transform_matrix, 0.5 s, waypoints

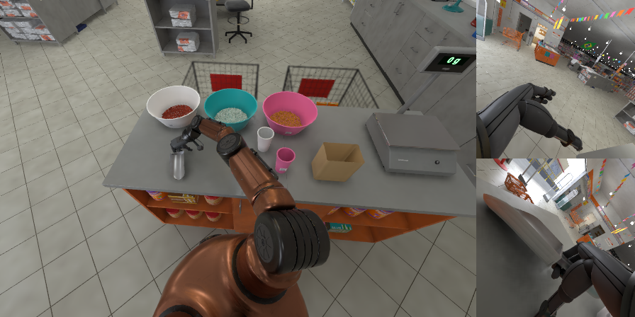R 659 -170 15, 14 17 -98, 40 89 21, 38, tips 3 -26 94, 16 24 78, 5 25 64, -8 19 70. L 499 396 347, 73 -63 -28, -64 -77 8, 81, tips 13 10 103, 18 -89 104, 3 -89 105, -11 -90 102. Camera 36 -46 770, 44 -37 -82, -64 -77 0
right matrix: -0.906 0.401 0.136 0.659 0.421 0.891 0.173 -0.170 -0.052 0.214 -0.975 0.015; gripper: 0.038; thumb: 0.003 -0.026 0.094; index: 0.016 0.024 0.078; middle: 0.005 0.025 0.064; ring: -0.008 0.019 0.070
left matrix: 0.260 -0.638 0.725 0.499 -0.122 -0.767 -0.630 0.396 0.958 0.075 -0.277 0.347; gripper: 0.081; thumb: 0.013 0.010 0.103; index: 0.018 -0.089 0.104; middle: 0.003 -0.089 0.105; ring: -0.011 -0.090 0.102

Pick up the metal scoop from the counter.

right matrix: -0.906 0.401 0.137 0.660 0.420 0.891 0.173 -0.169 -0.052 0.214 -0.975 0.017; gripper: 0.040; index: 0.016 0.025 0.071; middle: 0.004 0.029 0.060; ring: -0.007 0.019 0.071
left matrix: 0.260 -0.637 0.725 0.499 -0.122 -0.767 -0.630 0.396 0.958 0.075 -0.277 0.347
